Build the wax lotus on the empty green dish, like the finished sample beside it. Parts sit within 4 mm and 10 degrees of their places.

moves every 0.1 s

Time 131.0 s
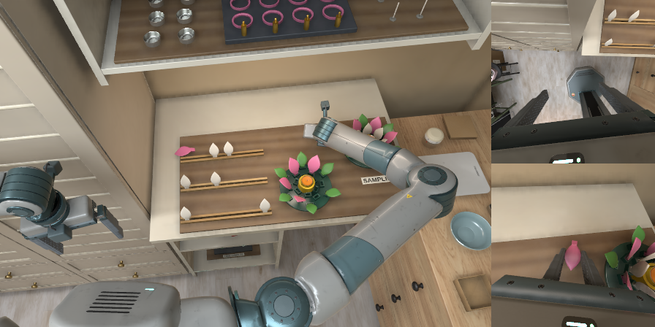C560 R555776440508583555599501483039e595689337 L399703316500600500597500526128e315644305

R499486497499500499500
R498471487494497496500
R497458473488494493500e502482496
R496451458482490490500e502477496
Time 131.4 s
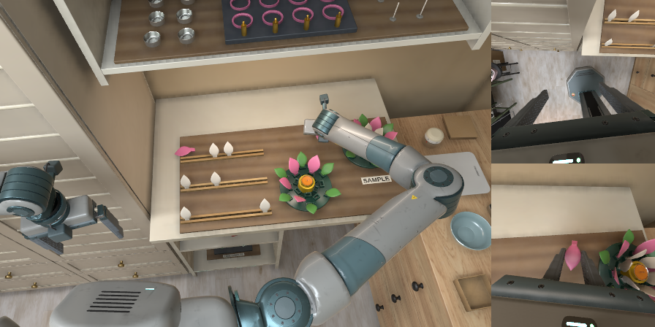C560 R554766435510587548599495488039e596686336 L399703316500600500597500526128e315644305

R494451447477487488500
R494455438472484487500
R493458433468482487500
R493463428465480488500
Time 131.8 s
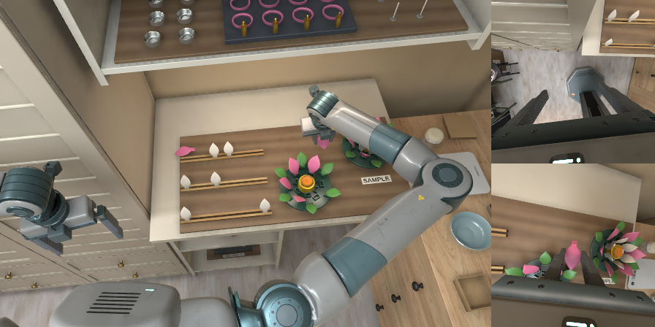C560 R552752415516596521598481510039e596679335 L399703316500600500597500526128e315644305

R493468425463479489500
R493476422463479491500e487485514
R493486421463480493500e488488513
R493503424465482496500
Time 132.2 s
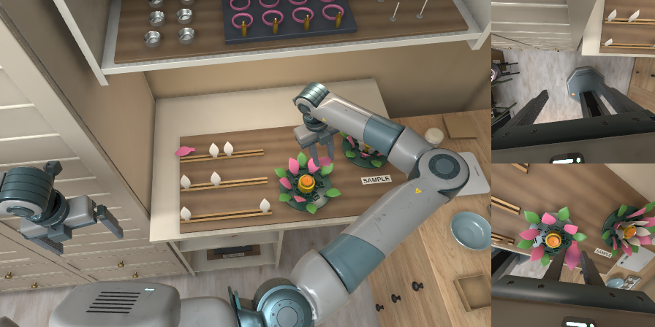C560 R549745389524596486590484541039e593674339 L399703316500600500597500526128e315644305

R494521432468484497500
R496537449473487499500
R497544467479490500500
R498537483487495500500
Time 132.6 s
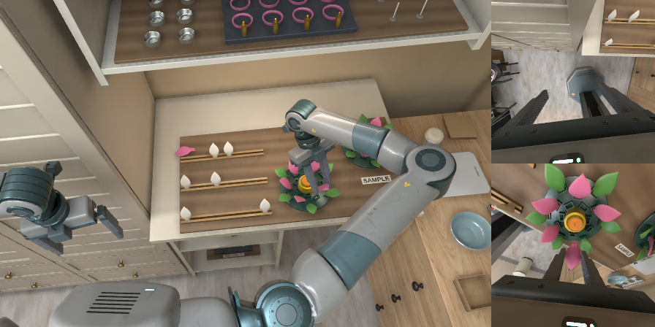C560 R547757373528588462582498557039e590678343 L399703316500600500597500526128e315644305

R499524492
R499511497
hold
hold
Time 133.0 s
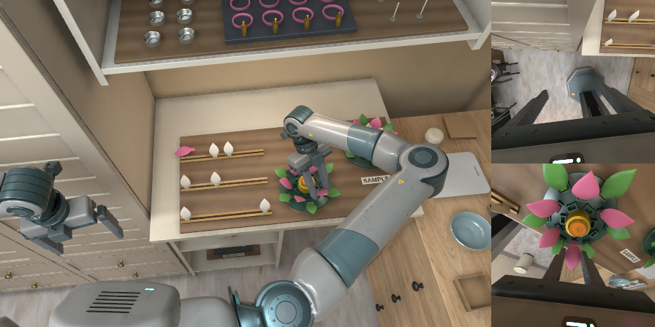C560 R547762372529586459582500558039e588680345 L399703316500600500597500526128e315644305

hold
hold
R499500499499499499500
R499503499
R499507499499499499500
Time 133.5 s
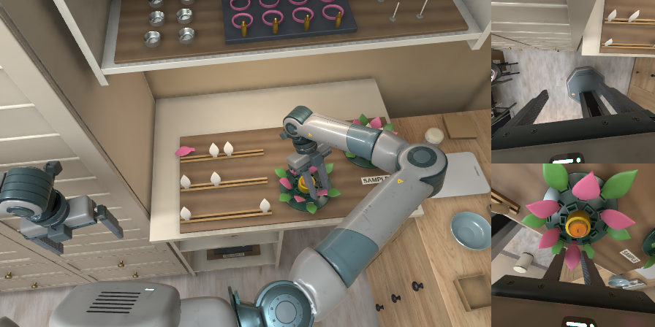C560 R547762372530586458581500558039e588680346 L399703316500600500597500526128e315644305

R499510499
R499510499
R500508498
hold
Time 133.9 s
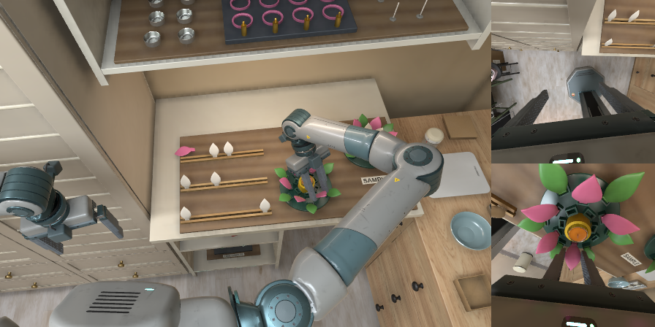C560 R546766373530586458581500558039e587681347 L399703316500600500597500526128e315644305

hold
R499499499
hold
hold
R499499499500500500511
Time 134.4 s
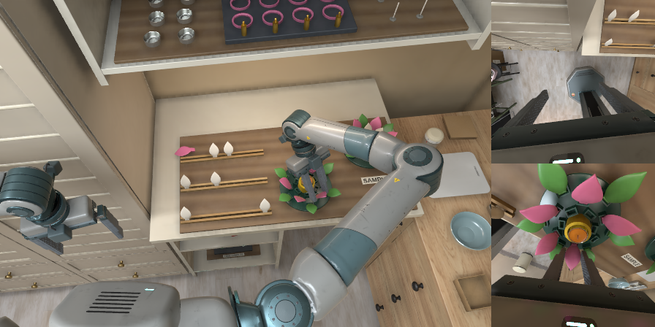C560 R546766373530586458581500558039e587682347 L399703316500600500597500526128e315644305

hold
hold
hold
R499496500
R497492502
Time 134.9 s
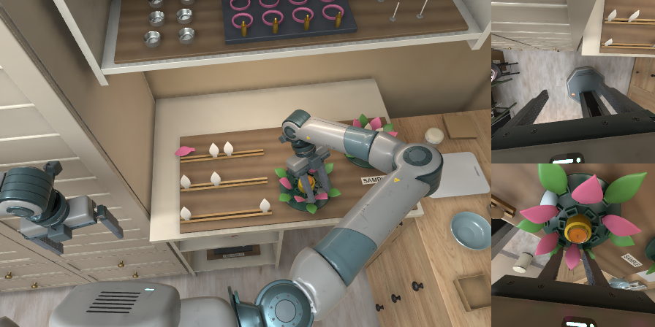C560 R546766373530586458581500558050e587682347 L399703316500600500597500526128e315644305

R491482507501502499500e491490508
R481469512504505498500e486484512
R467463518507511496500e477480519
R452464523511517494500
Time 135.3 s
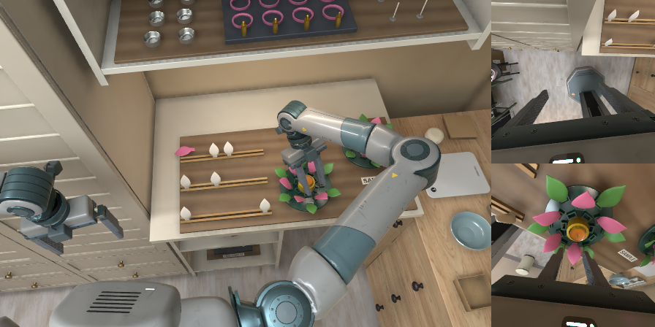C560 R541758377530587460584496554050e583677350 L399703316500600500597500526128e315644305

R440471527514523492500
R433478529517528492500
R430484529518531492500
R429489529519533492500e448485530
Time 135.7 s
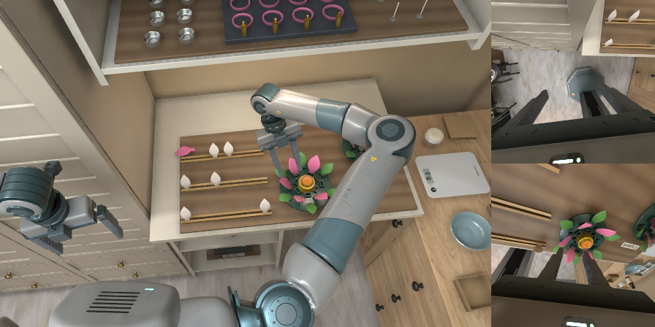C560 R520750387527590467595480524050e570671361 L399703316500600500597500526128e315644305

R428492529519535493500e443484529
R427495529520537493500
R427498530520539494500
R428501530520540496500
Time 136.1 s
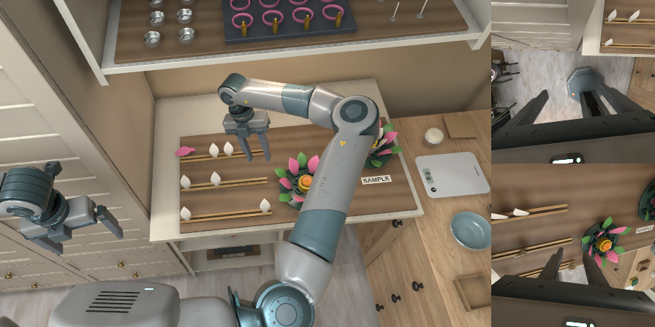C560 R496748399524594476593471477050e551666371 L399703316500600500597500526128e316644305

R428504530520540497500
R429507530519540498500
R429509529518539499500
R429512530517538500500
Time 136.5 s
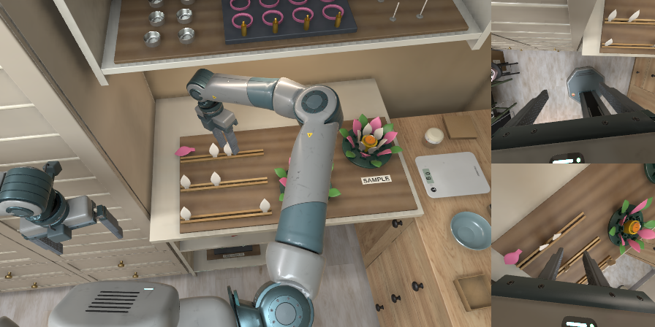C560 R472750410519597487570477432050e531665377 L399703316500600500597500526128e316644305

R430515529516536501500
R431520529515534502500
R437526527514531503500
R445533524512526503500
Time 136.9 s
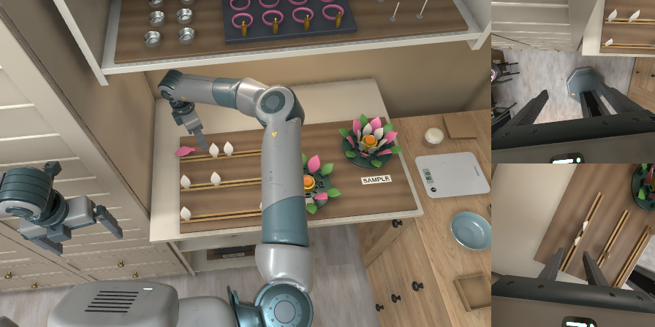C560 R448756421515599497536491407050e509669380 L398703316500600500597500526128e316644305

R460533518509520502500e454524500
R478528511506512502500e472519500
R492518505503506501500e488512499
Re495508500
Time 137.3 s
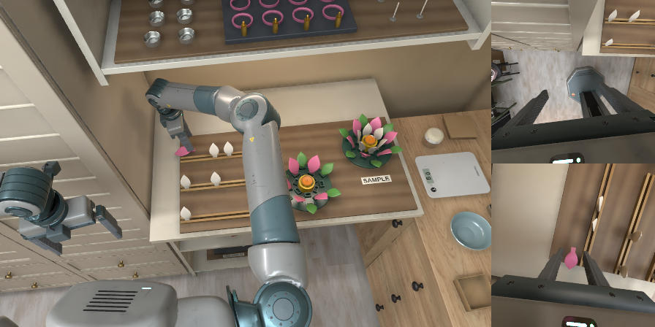C560 R437766426514599502519499402050e498675381 L398703316500600500597500526128e315644305

R502503500501501501500
hold
hold
hold
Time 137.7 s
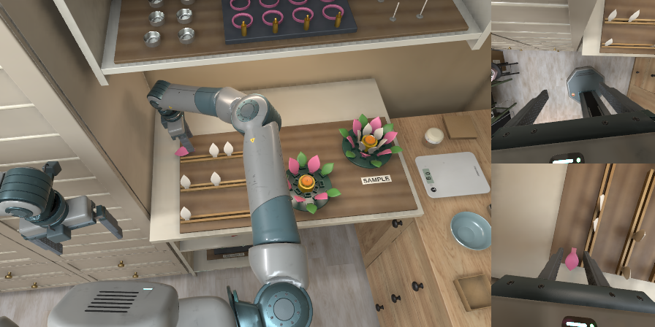C560 R437768426513599502518500402050e498675381 L398703316500600500597500526128e315644305

hold
hold
R502499499
R503499499
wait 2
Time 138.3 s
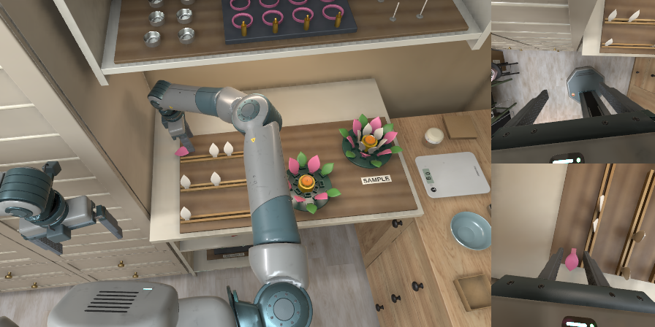C560 R438768426513599502518500402050e498675381 L398703316500600500597500526128e315644305

hold
hold
R502507498500501499474
R503516497500502498500
R504522497500502498500
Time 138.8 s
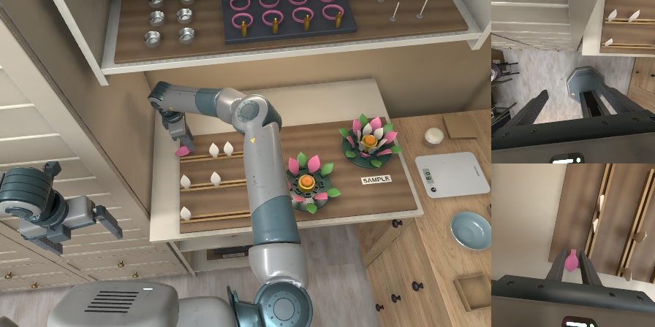C560 R438770426514599502517500401024e498677381 L398703316500600500597500526128e315644305

R504522499
R504518500
R503512500
R502507499501500500500
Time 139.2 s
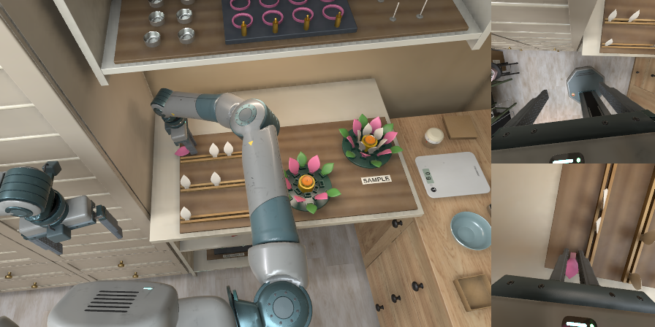C560 R439777426515599502516499401024e497681381 L398703316500600500597500526128e315644305

hold
hold
hold
R501499499500500500497
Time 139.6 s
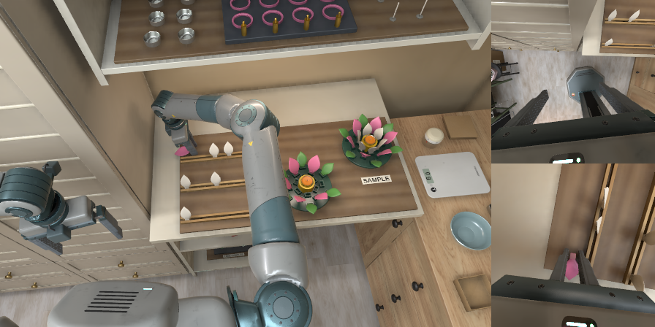C560 R439777426515599502516500401024e497681381 L398703316500600500597500526128e315644305

R501499499500500500496
R501499499500500500497
hold
R501499499500500500497
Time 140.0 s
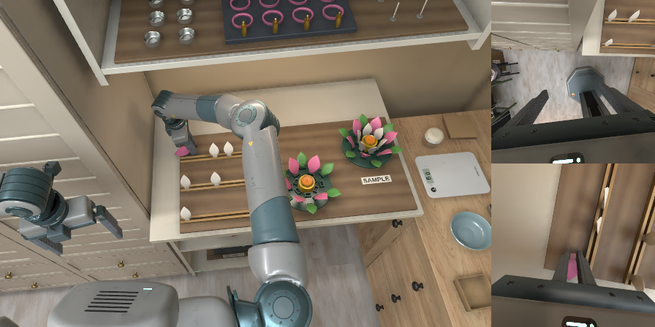C560 R439778426515599502516500401018e497681381 L398703316500600500597500526128e315644305

hold
R501499499500500500497
hold
R501498499
R501493499
R504487501500498501500
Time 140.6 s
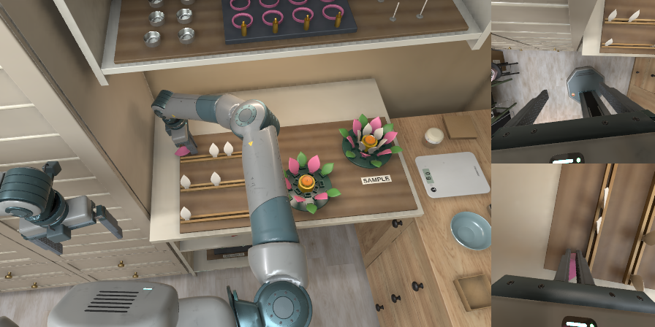C560 R440777426515599502516500401013e497681381 L398703316500600500597500526128e315644305

R519482510499489503500
R537483520498478505500
R548494526498472506500
R547507525498472506500
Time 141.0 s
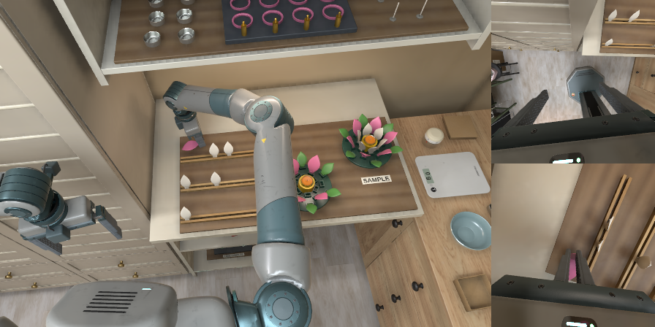C560 R449772431510599503535500406013e508678381 L398703316500600500597500526128e315644305

R532515516499481504500
R516514508500490502500
R504509501
hold
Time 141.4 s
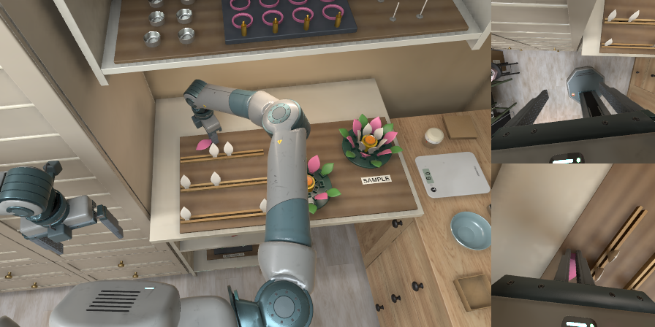C560 R457777436506600504551500414013e516682381 L399703316500600500597500526128e315644305

hold
hold
hold
hold
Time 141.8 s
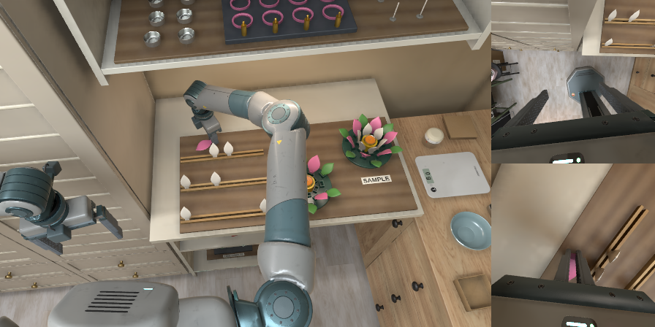C560 R457777435506600504550501414013e516682381 L399703316500600500597500526128e315644305

R500498499500500500536
hold
hold
hold
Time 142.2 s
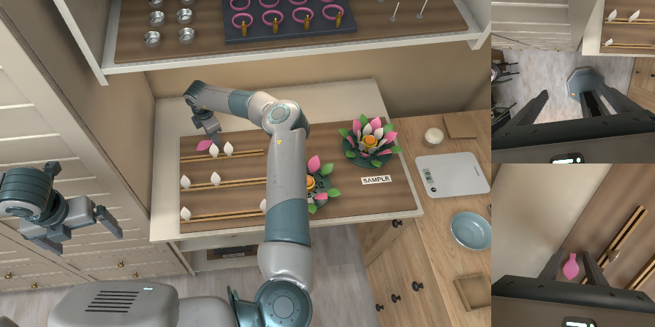C560 R457777435506600504550500414049e516682381 L399703316500600500597500526128e315644305

R500497499
R500492499
R499481498501500499500
R499468498501500498500
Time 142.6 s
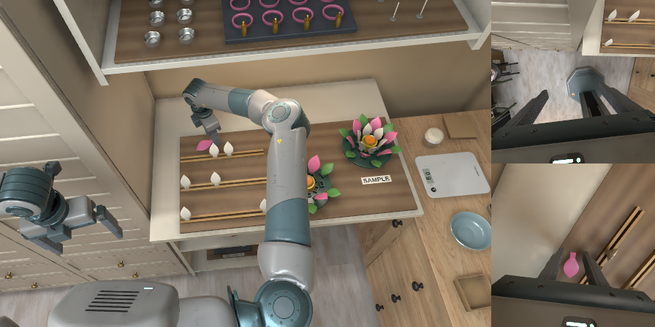C560 R457774435507600505550501414049e516681381 L399703316500600500597500526128e315644305

R497454496503500495500
R494443495505500491500e481462496
R486448490508500487500
R476468484509500485500
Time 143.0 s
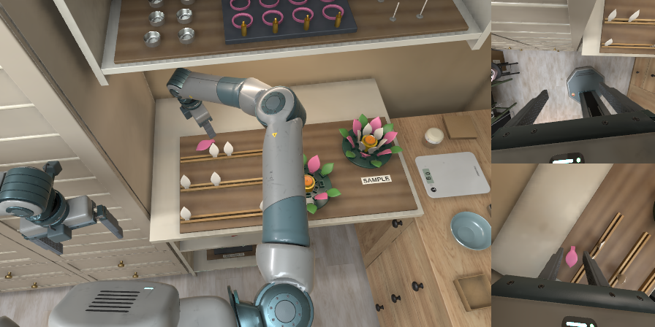C560 R454757433517598511551500414049e512669380 L399703316500600500597500526128e315644305

R472498481509500485500
R476525484508500487500
R485534490506500490500
R495530495
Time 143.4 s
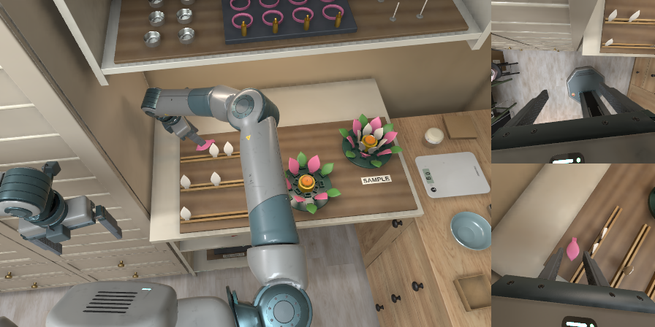C560 R446764429532593518551500414049e496669380 L398703316500600500597500526128e315644305

R501518499
R503508499
hold
hold
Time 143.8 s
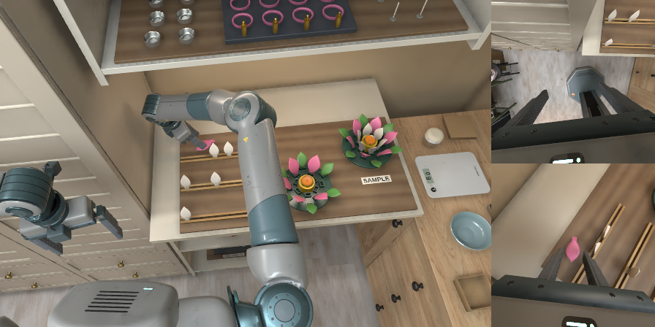C560 R446767429533593519551500414049e494672380 L399703316500600500597500526128e315644305

hold
R503507501
R506515502
R508521503500499500500
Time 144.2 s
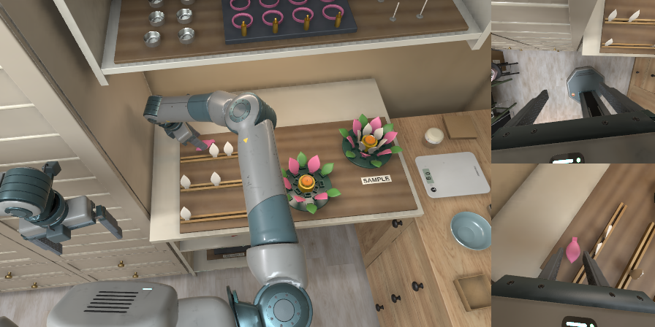C560 R447770429533593519551500414049e495673380 L398703316500600500597500526128e315644305

R508521504
R507517503
R506511502
R504506501
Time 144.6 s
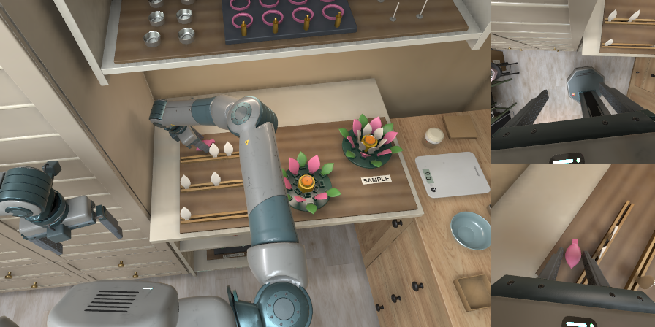C560 R449776431533593519551500414049e495677381 L398703316500600500597500526128e315644305

hold
R501500499
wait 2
R501499499500500500497
R501499499500500500496
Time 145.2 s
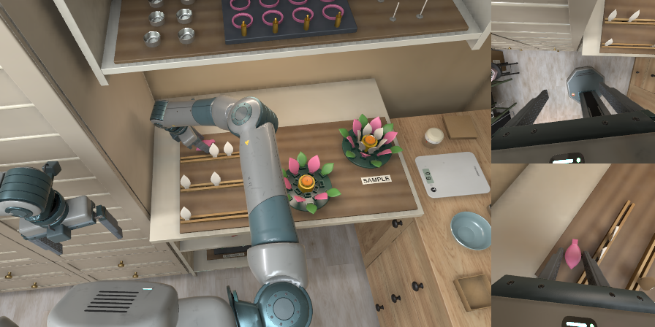C560 R449777431533593519551500414047e496678381 L398703316500600500597500526128e315644305

hold
R500499499500500500497
hold
R501499499500500500497
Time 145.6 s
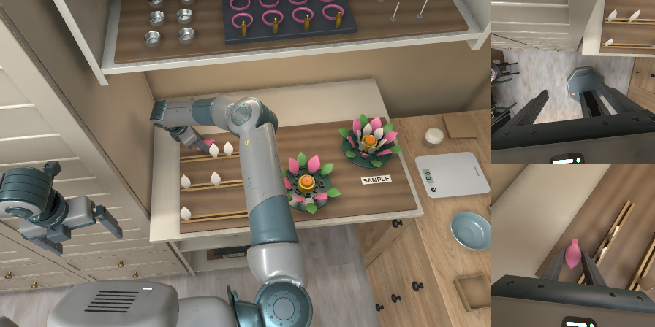C560 R449777431533593519551500414042e495678381 L398703316500600500597500526128e315644305

R501499499
R501499499500500500497
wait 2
R501496499
R501491499
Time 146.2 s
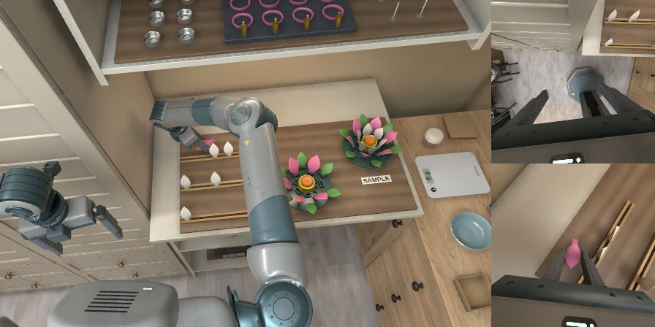C560 R449776431533593519551499414039e495678381 L398703316500600500597500526128e315644305

R501481499
R501470499
R501462499
R501457499
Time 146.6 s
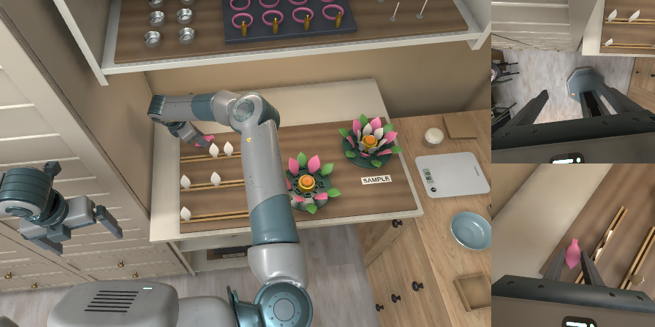C560 R449768431533593519551500414039e497673380 L398703316500600500597500526128e315644305

R507456496498496499500
R521454491495488496500e519468496
R539458485491478492500e532468496
R556466478486469488500
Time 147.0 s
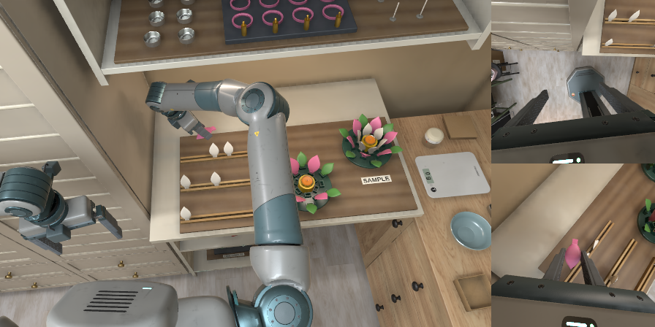C560 R455753428534592519561494421039e504662379 L398703316500600500597500526128e315644305

R566477475483463486500
R568484474480460485500
R566489474479459485500
R563492475478459484500
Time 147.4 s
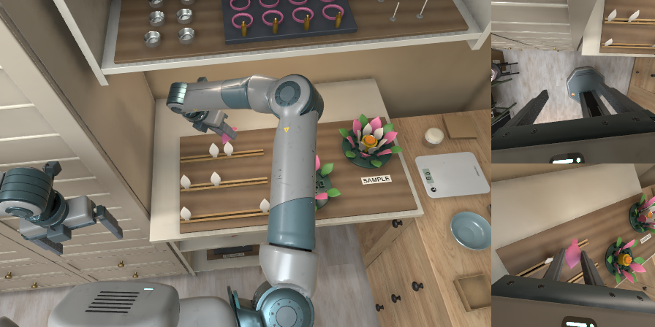C560 R476747420540590516586469460039e522655376 L399703316500600500597500526128e315644305

R561494476477460484500
R559495476476460485500e537494491
R558496477475460486500e537495490
R557498477475461486500e536496489
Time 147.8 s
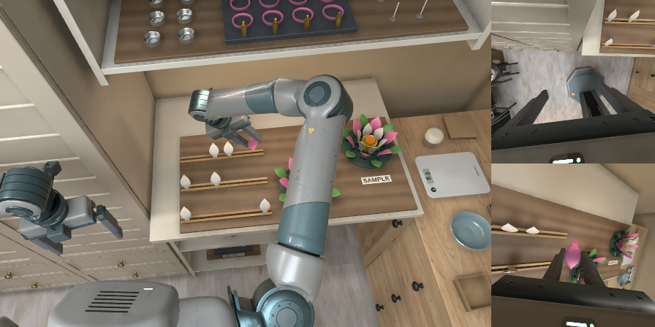C560 R497745411548587514586450514039e537652372 L399703316500600500597500526128e315644305

R558499477474461486500e536500489
R558500477473462486500e536500488
R558501476472462487500
R559502476471463487500e543513486
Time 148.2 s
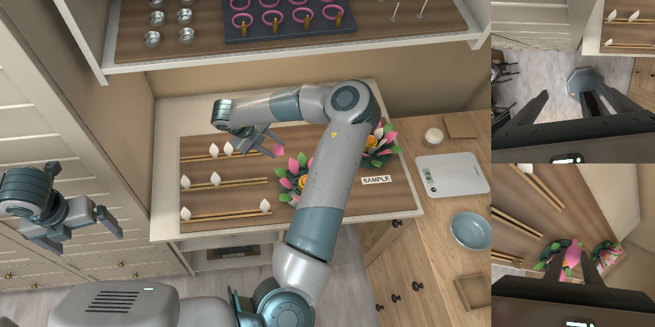C560 R516745403555582511559452564039e550652367 L399703316500600500597500526128e315644305

R562504475470463488500e547518483
R565506474470464488500
R568510473470465488500
R569516472470467489500e550525474
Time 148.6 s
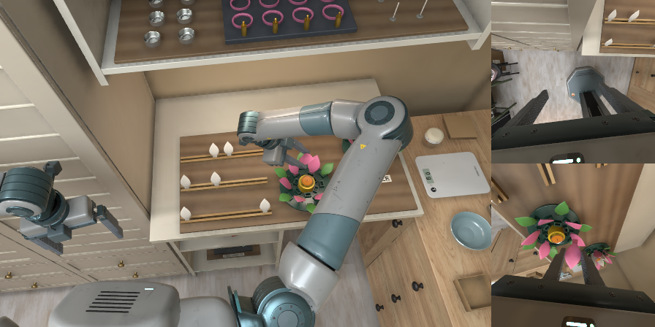C560 R538748394562578508519475595039e567657359 L399703316500600500597500526128e315644305

R559524476475472490500e541529479
R539533483482481493500e525530490
R519532491490489496500e509528500
R506525496e502523504
